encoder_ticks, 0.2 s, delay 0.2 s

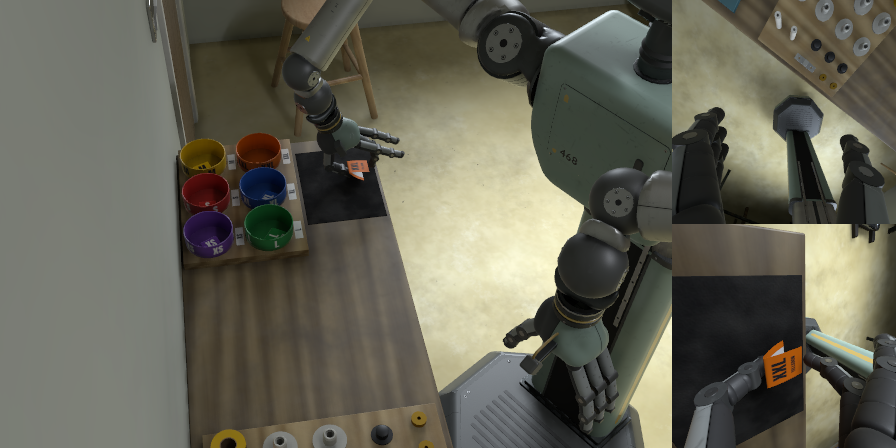R joints 38 101 -80 106 -67 12 -56, 154 -537 848, -35 21 -91, -78 47 41, 37, tips 0 -24 144, 23 97 133, 0 30 146, -23 99 132. L joints 144 35 -123 118 -72 38 -104, 448 186 1183, 0 0 -100, 0 -100 0, 126, tips 0 76 145, 23 -74 147, 0 -74 147, -23 -74 147. Torso joints 779. Base. Camera 1073 473 2172, -43 -51 -74, -76 65 0
2481,3197,1133,3257,1285,2185,1416,37,0,-24,144,23,97,133,0,30,146,-23,99,132,3687,2451,654,3390,1226,2485,866,126,0,76,145,23,-74,147,0,-74,147,-23,-74,147,779,0,0,2048

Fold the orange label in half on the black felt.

2531,3247,1071,3320,1374,2113,1435,64,0,-48,144,23,102,129,0,35,146,-23,104,127,3686,2449,654,3388,1226,2485,866,126,0,76,145,23,-74,147,0,-74,147,-23,-74,147,778,0,0,2048
